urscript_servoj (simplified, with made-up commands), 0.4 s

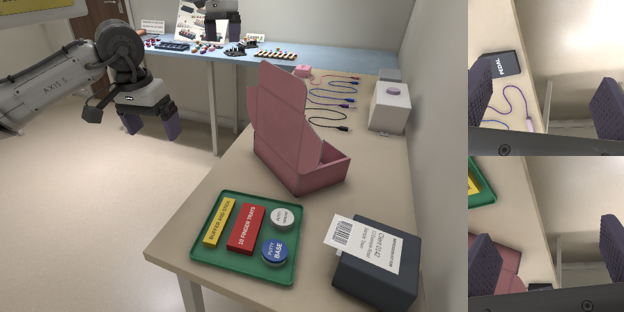R joints 42 26 -46 101 50 -102 139, 519 -136 185, 9 13 -99, -100 -1 -9, 94. L joints 56 58 -55 115 79 -92 120, 471 289 278, 7 -15 -99, -94 33 -11, 94. Torso joints 442. Base. Camera 884 -513 464, -35 74 -58, 91 42 -2
right: servoj([0.7357, 0.4625, -0.7991, 1.7712, 0.8790, -1.7826, 2.4341])
right: rq_move(0)
left: servoj([0.9697, 1.0171, -0.9555, 2.0048, 1.3737, -1.6139, 2.0976])
left: rq_move(0)
set_torso([0.442])
set_base([0.000, 0.000, 0.0000])

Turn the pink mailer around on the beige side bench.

right: servoj([0.7386, 0.4627, -0.7984, 1.7668, 0.8793, -1.7819, 2.4304])
left: servoj([0.9729, 1.0127, -0.9552, 2.0010, 1.3732, -1.6156, 2.0976])
set_base([0.059, 0.000, -0.0575])
